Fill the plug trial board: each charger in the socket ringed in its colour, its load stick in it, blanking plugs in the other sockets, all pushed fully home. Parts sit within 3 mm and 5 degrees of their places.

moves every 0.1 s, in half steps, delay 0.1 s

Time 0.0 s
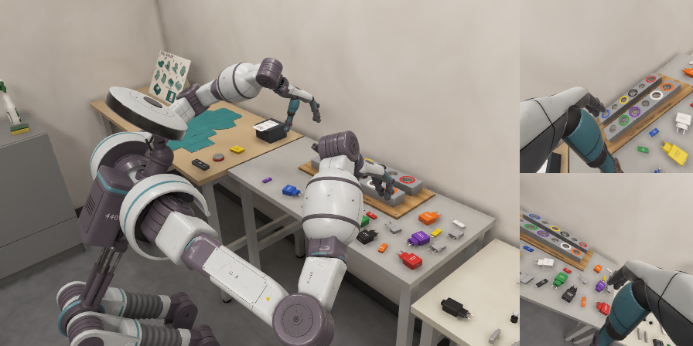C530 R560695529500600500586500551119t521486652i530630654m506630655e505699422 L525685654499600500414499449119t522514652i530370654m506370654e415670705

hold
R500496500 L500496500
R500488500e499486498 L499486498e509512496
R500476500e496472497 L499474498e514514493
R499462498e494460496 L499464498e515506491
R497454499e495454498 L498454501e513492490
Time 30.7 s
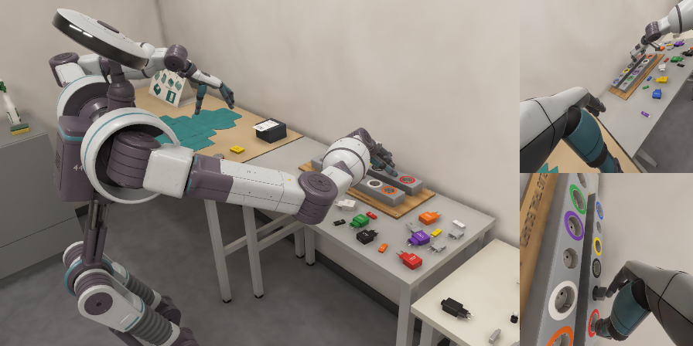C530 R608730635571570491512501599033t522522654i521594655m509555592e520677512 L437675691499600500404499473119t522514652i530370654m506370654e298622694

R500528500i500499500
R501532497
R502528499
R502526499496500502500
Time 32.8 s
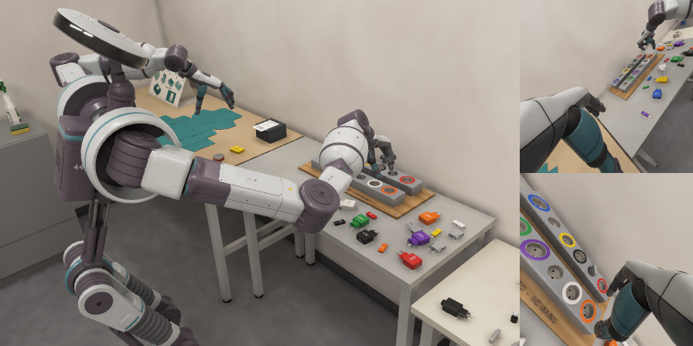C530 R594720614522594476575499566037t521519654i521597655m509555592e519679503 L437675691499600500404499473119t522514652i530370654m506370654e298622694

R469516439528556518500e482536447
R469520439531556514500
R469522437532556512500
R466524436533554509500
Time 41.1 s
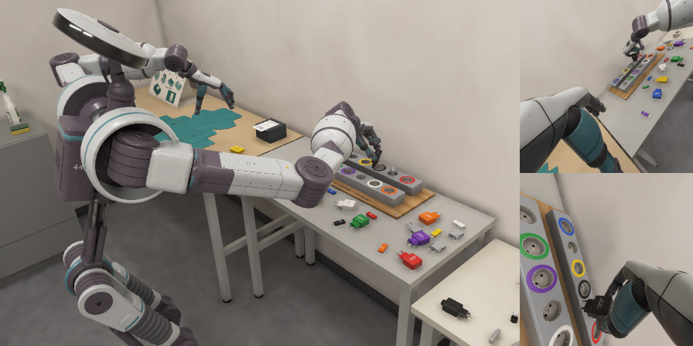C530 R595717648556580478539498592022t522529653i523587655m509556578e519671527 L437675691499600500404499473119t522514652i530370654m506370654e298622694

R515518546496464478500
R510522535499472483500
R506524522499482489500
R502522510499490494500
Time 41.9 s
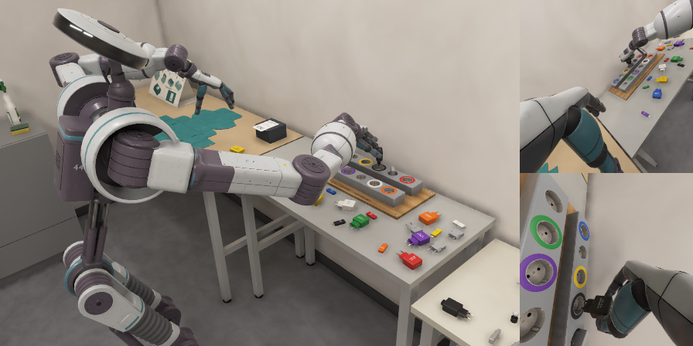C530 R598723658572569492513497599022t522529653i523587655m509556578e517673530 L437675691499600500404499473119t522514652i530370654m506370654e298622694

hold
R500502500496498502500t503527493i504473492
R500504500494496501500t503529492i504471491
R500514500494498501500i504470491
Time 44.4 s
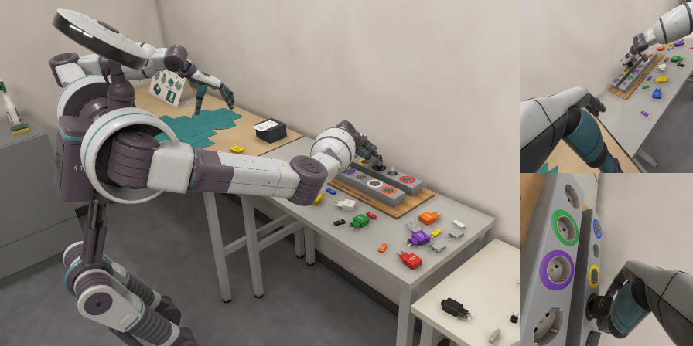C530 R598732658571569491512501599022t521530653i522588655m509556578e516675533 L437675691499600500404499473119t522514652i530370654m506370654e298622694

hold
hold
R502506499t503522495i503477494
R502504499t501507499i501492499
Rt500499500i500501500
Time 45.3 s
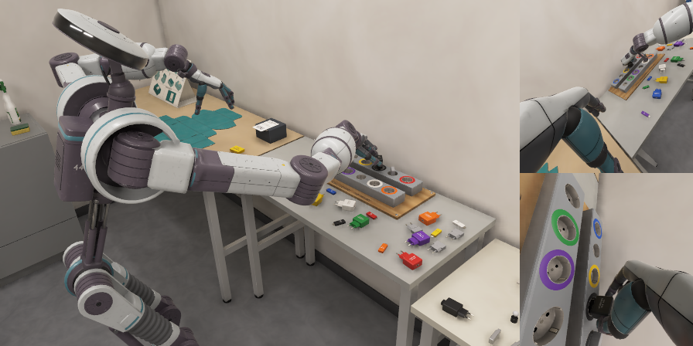C530 R598732658571570490512502599025t521528653i522590655m509556578e516675533 L437675691499600500404499473119t522514652i530370654m506370654e298622694

R500480496t500492500i499506500m500499504
R499460485t500490500i499509499m500499507
R496452473t500493500m500500507
R493462457i500502500m500500507
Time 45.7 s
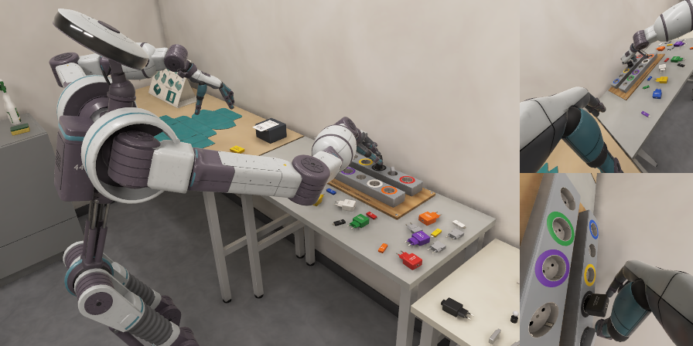C530 R598725655571570491512501599038t521519653i521599654m509555584e518673528 L437675691499600500404499473119t522514652i530370654m506370654e298622694

R492484451m500500507
R496508462m499499506
R499520485i500499500m499499504
R500526500500500500500
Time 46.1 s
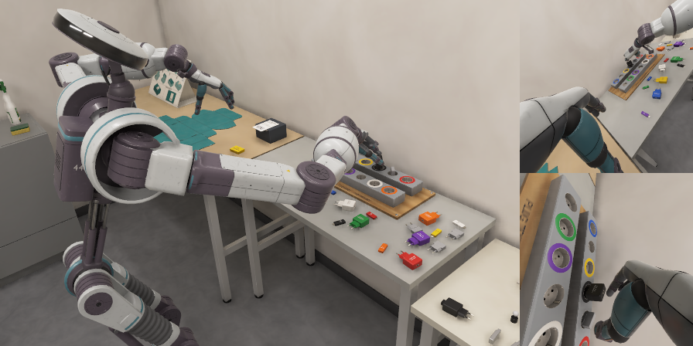C530 R597724648571570491512501599038t521518653i521598655m508555591e520673520 L437675690499600500404499473119t522514652i530370654m506370654e298622694

R501524502m500500501
R500524500
R498528496i501498500
R501528497
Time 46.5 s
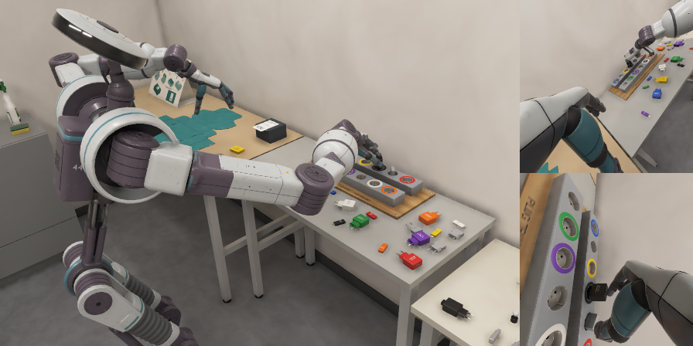C530 R597726649572569492512500599039t521518653i521599655m508554592e519675520 L436675691499600500404499473119t522514652i530370654m506370654e298622694

Ri501497500
Ri501497500
Ri501497500
hold
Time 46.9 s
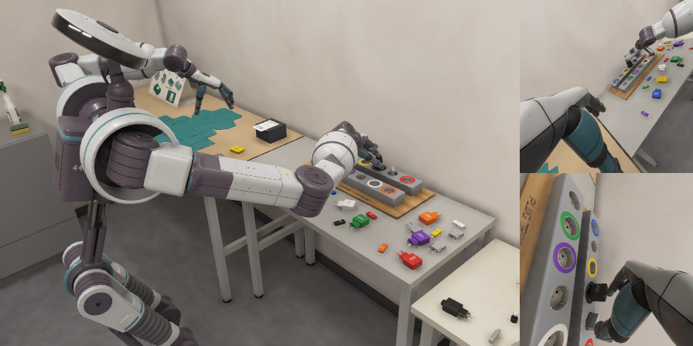C530 R597727649572569493512498599038t521518653i521598654m508554592e519676520 L436675690499600500404499473119t522514652i530370654m506370654e298622694

hold
R499508498495500504500i501497501
R497492499494502507500e506480504
R492464497496510511500e511470504
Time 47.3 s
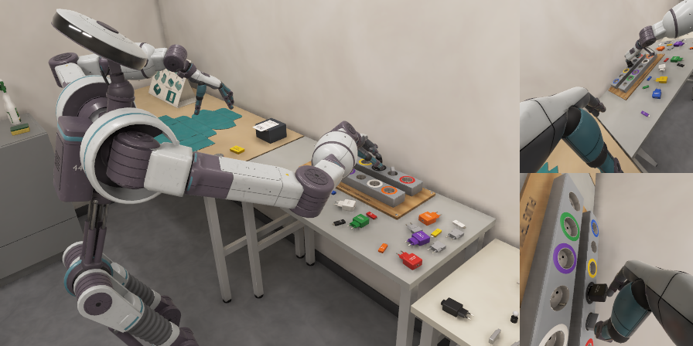C530 R597727648572569493512498599038t521518653i521597655m508554592e519677519 L436675690499600500404499473119t522514652i530370654m506370654e298622694

R480438494499520516500e511466508
R464434488505532524500i500501499e507476510
R452450483508542532500
R447474481512548534500i499502500
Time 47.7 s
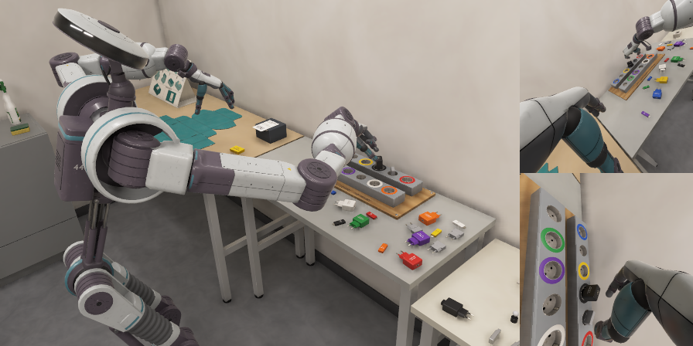C530 R591716646560578483528499596037t521518653i522595655m508554592e521672520 L437675691499600500404499473119t522514652i530370654m506370654e298622694

R447492481514552535500
R447504481516552534500
R444508480520552533500
R444514475523552529500
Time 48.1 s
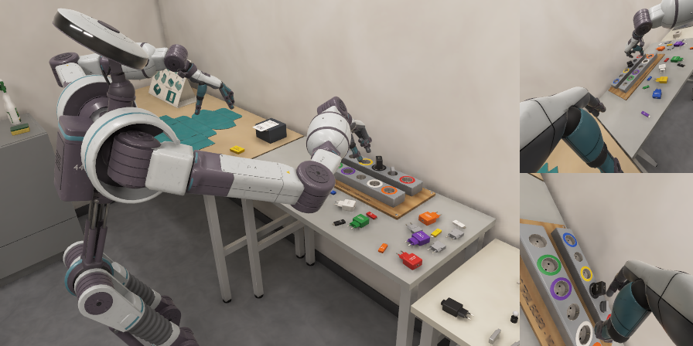C530 R580715642532592477559500581037t521518653i521597655m508554592e519674522 L437675691499600500404499473119t522514652i530370654m506370654e298622694

R443518473526552528500e485542478
R445524473529552524500e482548471
R445526473530552521500e478556466
R443532473531550519500e470564463
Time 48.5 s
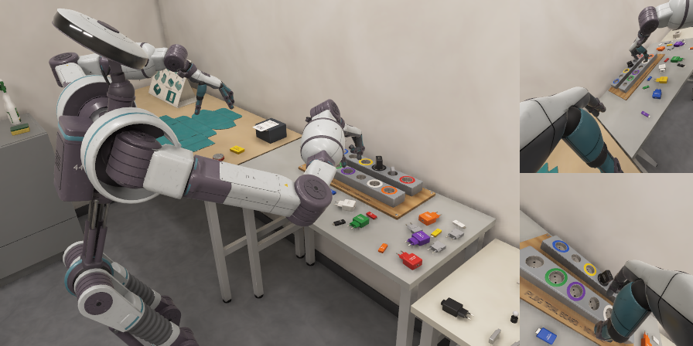C530 R566719637506599491586499551037t521518653i521597655m508554592e515686516 L437675691499600500404499473119t522514652i530370654m506370654e298622694

R441532473532550516500e464570462
R441532473535550513500e458574458
R438534472536552510500e452578458
R438536472536552507500e445578457
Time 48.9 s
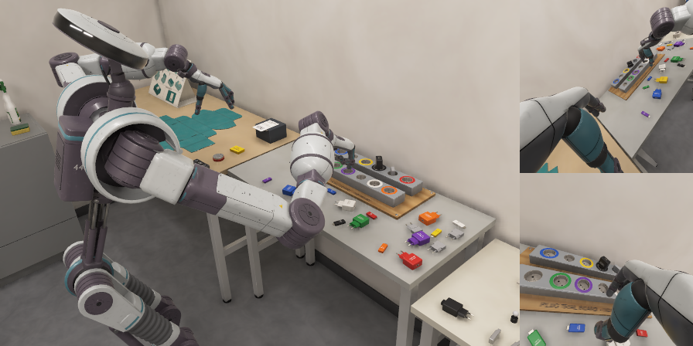C530 R555724633498599512597499523037t521518653i521597655m508554592e509696509 L437675691499600500404499473119t522514652i530370654m506370654e298622694

R439536473537550503500
R436538472537550498500
R434540473538550496500
R433540474536550492500
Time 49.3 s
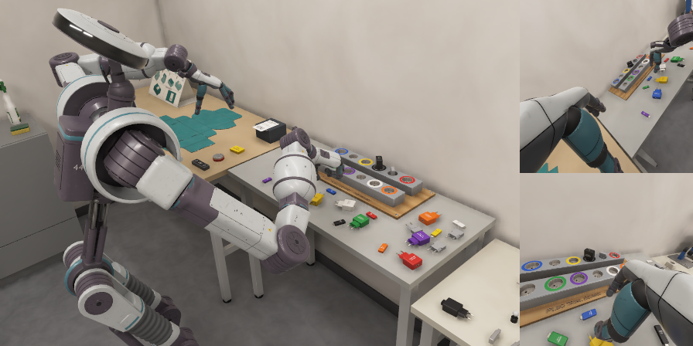C530 R542732628507591541599500483037t521518653i521597655m508554592e493716499 L437675691499600500404499473119t522514652i530370654m506370654e298622694

R435540475534550488500e415572484
R437540479532548487500e419564492
R443540482527542487500
R454536486523536487500
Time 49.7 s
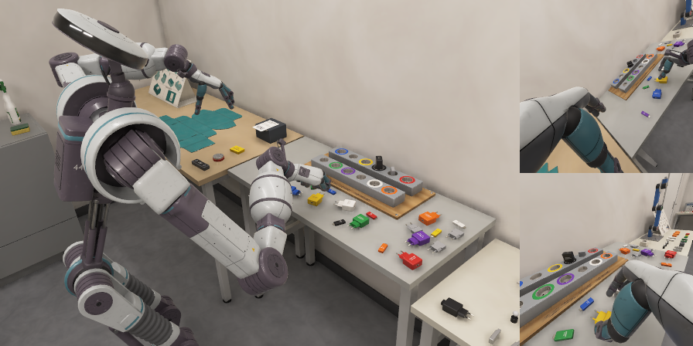C530 R532737624527580554589500455037t521518653i521597655m508554592e481727497 L437675691499600500404499473119t522514652i530370654m506370654e298622694

R464530488516528488500
R475524494511520490500
R485520496506512493500
hold
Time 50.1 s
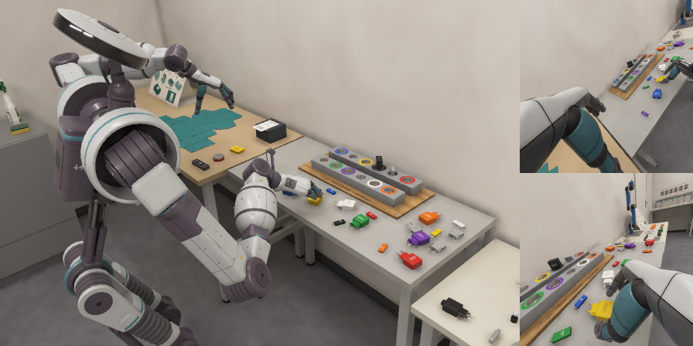C530 R526742622542571556580500440037t521518653i521597655m508554592e469734497 L437675691499600500404499473119t522514652i530370654m506370654e298622694

hold
hold
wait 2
R507504497
R514508493e510494489
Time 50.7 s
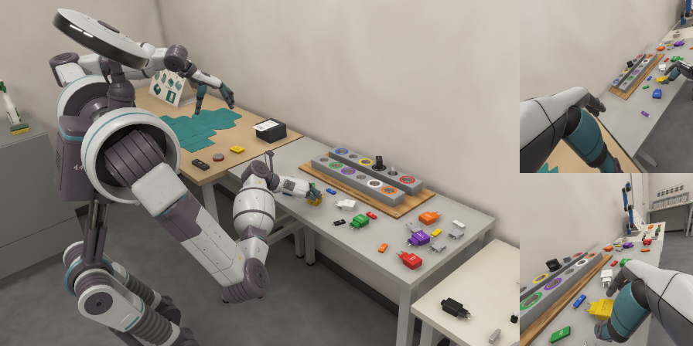C530 R525743622543571556580499440037t521518653i521597655m508554592e467735497 L437675691499600500404499473119t522514652i530370654m506370654e298622694

R516522492
R511532495
R503534496
R500522500500498500500
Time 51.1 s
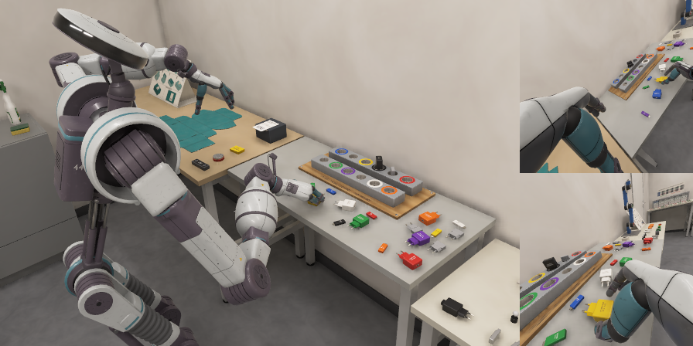C530 R528748620543571556580500440037t521518653i521597655m508554592e467735495 L437675691499600500404499473119t522514652i530370654m506370654e298622694

R500512500
hold
hold
hold
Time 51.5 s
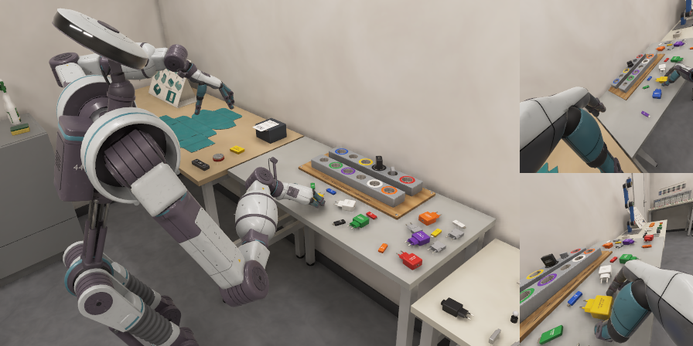C530 R528750621542571556580499440037t521518653i521597655m508554592e467735495 L437675691499600500404499473119t522514652i530370654m506370654e298622694

Rt500502500i500498500
Rt500505500i501494500
hold
Rt500505500i501494500
Rt500504500i500494500
Ri500494500
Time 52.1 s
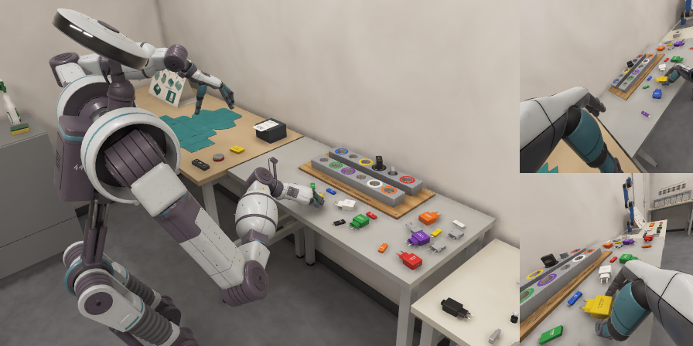C530 R528750620542571556580500440029t521523653i522591655m508554592e467735495 L437675691499600500404499473119t522514652i530370654m506370654e298622694

Rt500504500i500494500
Rt500504500i500497500
Ri501494498
Rt501513497i502485496m500500497
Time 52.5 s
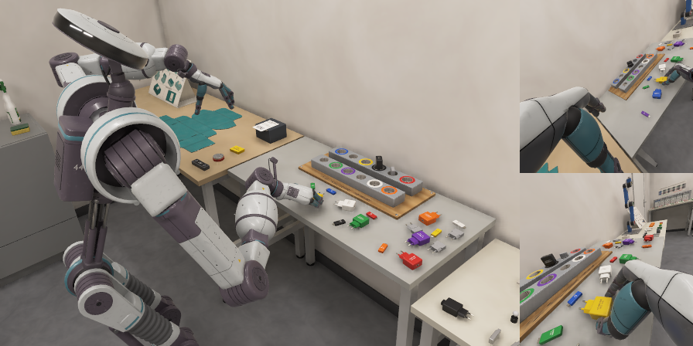C530 R528750620542571556580500440025t521526653i522587655m508554592e467735495 L437675691499600500404499473119t522514652i530370654m506370654e298622694

Rt502522494i504476493m500499496
Rt502525494i503476494
Rm500500496
Ri504476493m500500496
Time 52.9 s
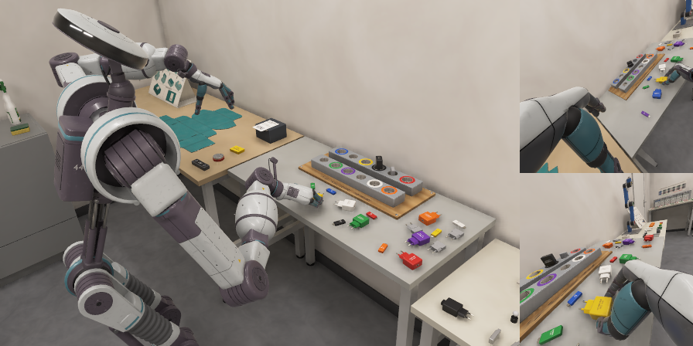C530 R528750620542571556580500440022t521527653i523585654m508554589e467735495 L437675691499600500404499473119t522514652i530370654m506370654e298622694

Rm500500496
Rm500500496
hold
Rt503525494m500500496
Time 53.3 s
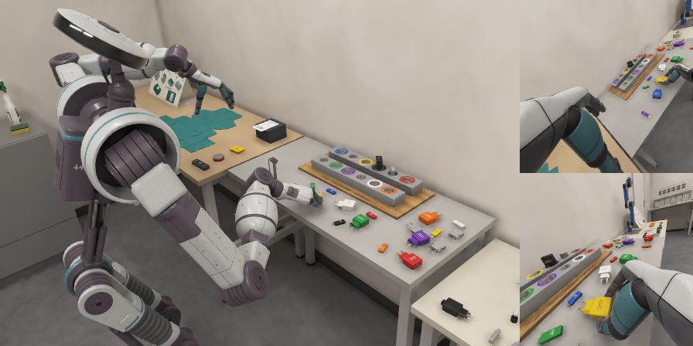C530 R528750620542571556580500440023t521527653i523585655m508554584e467735495 L437675691499600500404499473119t522514652i530370654m506370654e298622694

R500496500
R503490501498498501500m500501497
R508480507495492504500
R518470514490484507500e537478505
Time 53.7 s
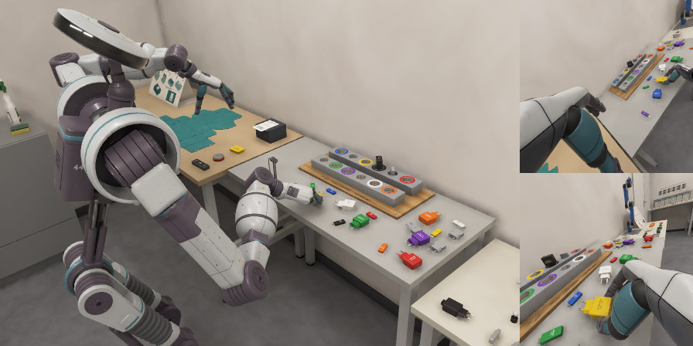C530 R528749621542571556580499441023t521527653i523585655m508554580e467735495 L437675691499600500404499473119t522514652i530370654m506370654e298622694

R531460523483474510500e561464511
R545452534475464514500e579448518
R553448543470456516500e591438528
R557446546466450516500e594428536
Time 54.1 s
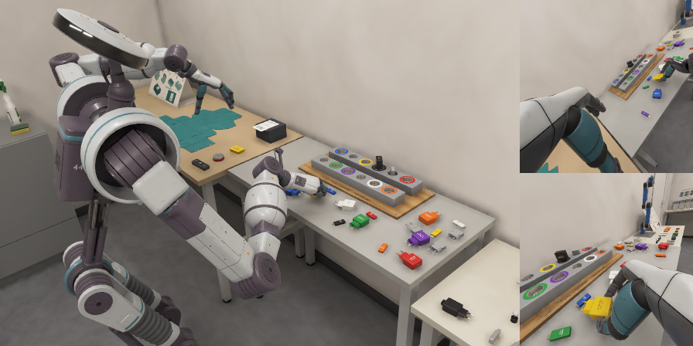C530 R533743625528580553589499455023t521527653i523585655m508555579e477729497 L437675691499600500404499473119t522514652i530370654m506370654e298622694

R555452547464448512500e592422541
R556452549462448509500
R556454549462448504500
R555456552461448503500
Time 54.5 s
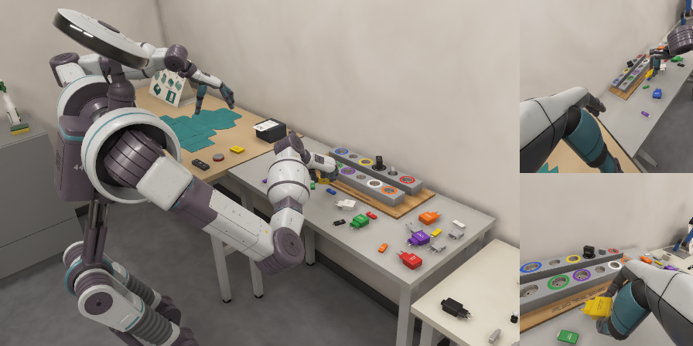C530 R543734634505593537599499487023t521527653i523585655m508555579e495714506 L437675691499600500404499473119t522514652i530370654m506370654e298622694

R553460552462448498500
R551460553463448495500
R549462552464448490500e545412563
R550462550465448487500
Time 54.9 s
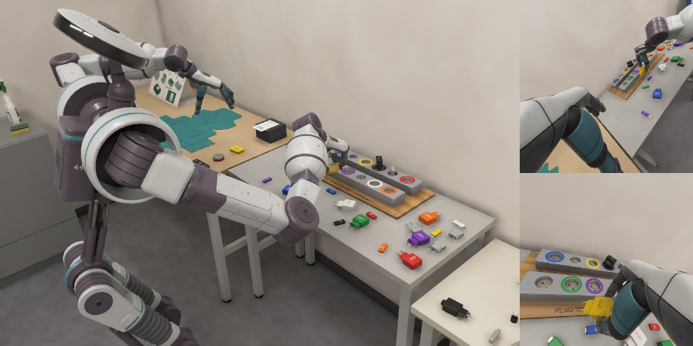C530 R553727643498599510597500523023t521527653i523585655m508555579e507697519 L437675691499600500404499473119t522514652i530370654m506370654e298622694

R550464550466448483500t504525494i503477493m500501499
R548468550467448482500
R546470551469448477500
R547472549472448473500
